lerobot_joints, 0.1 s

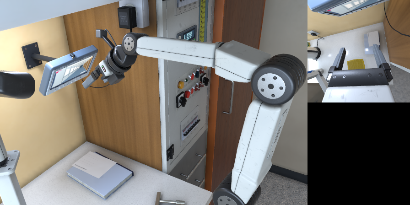R joints -38 -14 107 16 39 -9, 433 295 1361, 48 59 -65, 68 -72 -16, 68. Camera -344 279 1690, 87 -16 -47, -21 -98 -4
{"j1.pos": -38.1, "j2.pos": -13.9, "j3.pos": 107.1, "j4.pos": 15.8, "j5.pos": 39.2, "j6.pos": -8.8, "grip.pos": 100}

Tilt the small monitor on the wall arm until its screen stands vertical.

{"j1.pos": -38.4, "j2.pos": -11.8, "j3.pos": 107.4, "j4.pos": 18.9, "j5.pos": 29.6, "j6.pos": -15.2, "grip.pos": 100}
